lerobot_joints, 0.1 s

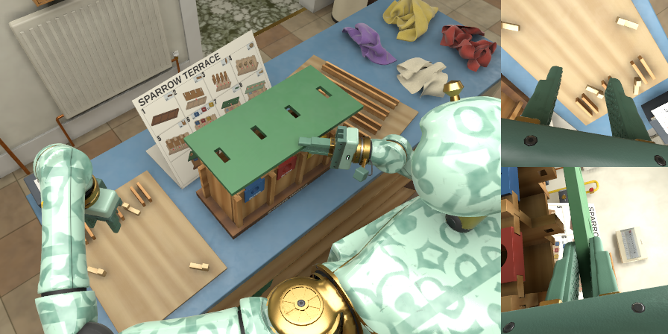R joints 10 27 -32 133 -151 35 -105, 405 -15 253, 60 80 -1, 1 1 100, 12. L joints 76 73 -58 95 136 -134 -151, 426 468 264, 0 0 -100, 65 76 0, 44. Torso joints 425. Base. Camera -27 368 1005, 48 -27 -83, -48 -88 0
{"right_j1.pos": 9.6, "right_j2.pos": 27.3, "right_j3.pos": -32.2, "right_j4.pos": 133.3, "right_j5.pos": -151.3, "right_j6.pos": 35.4, "right_j7.pos": -105.3, "right_grip.pos": 11, "left_j1.pos": 76.1, "left_j2.pos": 73.5, "left_j3.pos": -58.1, "left_j4.pos": 94.9, "left_j5.pos": 136.1, "left_j6.pos": -134.0, "left_j7.pos": -151.4, "left_grip.pos": 40, "t1.pos": 425.4, "forward.pos": 0.0, "left.pos": 0.0, "turn_left.pos": 0.0}

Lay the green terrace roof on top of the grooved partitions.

{"right_j1.pos": 10.0, "right_j2.pos": 27.5, "right_j3.pos": -35.8, "right_j4.pos": 130.3, "right_j5.pos": -149.3, "right_j6.pos": 30.5, "right_j7.pos": -106.2, "right_grip.pos": 0, "left_j1.pos": 76.2, "left_j2.pos": 73.6, "left_j3.pos": -58.1, "left_j4.pos": 95.0, "left_j5.pos": 136.2, "left_j6.pos": -134.0, "left_j7.pos": -151.3, "left_grip.pos": 40, "t1.pos": 424.9, "forward.pos": 0.0, "left.pos": 0.1, "turn_left.pos": 0.0}
